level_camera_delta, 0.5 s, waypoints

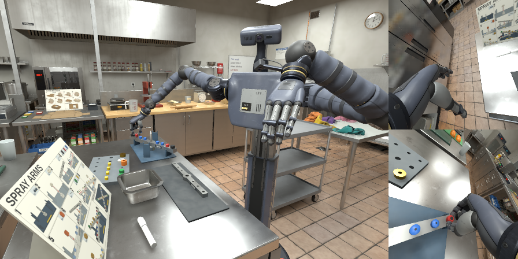R -390 399 1375, 1 100 0, -98 1 -18, 7, tips 15 30 124, 16 60 125, 7 45 63, -10 42 56, -22 42 51. L 205 147 517, 0 100 0, 60 0 80, 96, tips 15 12 123, 21 -106 124, 4 -106 125, -13 -107 122, -28 -104 102. Base. Camera 1392, 0 26 97, 100 -1 0

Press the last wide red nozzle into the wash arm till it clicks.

R500506500500500500493t501515496i502486495m500500500r500499502l500500500 L499500500 B500500500
